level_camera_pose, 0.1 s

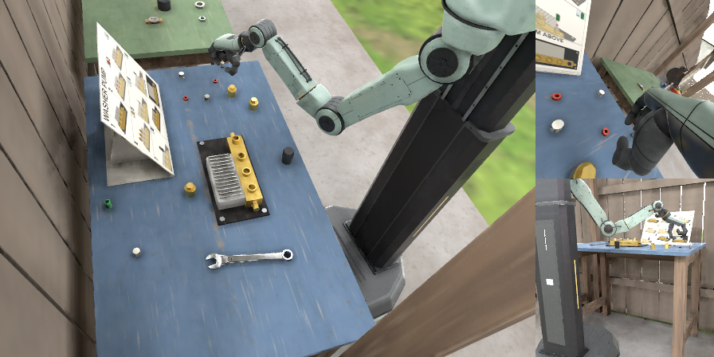R -65 903 1162, -9 99 10, -75 -13 64, 14, tips 22 33 129, 23 80 131, 8 53 89, -13 48 80. Base. Camera 1817, 9 80 60, 99 -11 0
R484726540491599510425487564014t500500500i500500500m500500500r500500500 B500500500

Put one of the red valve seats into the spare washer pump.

R480728541496600505427494568014t500499501
